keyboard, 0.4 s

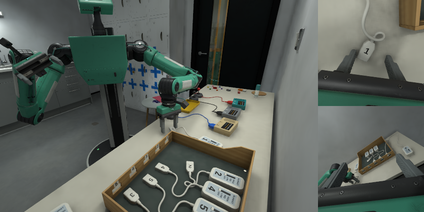R -411 92 553, 79 18 -59, -60 41 -69, 110. L 38 396 645, 1 100 -4, -83 -2 -56, 66. Camera 407, -1 40 92, 100 3 0

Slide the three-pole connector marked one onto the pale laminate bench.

L> d11 r1 s5 i1 e9 x9
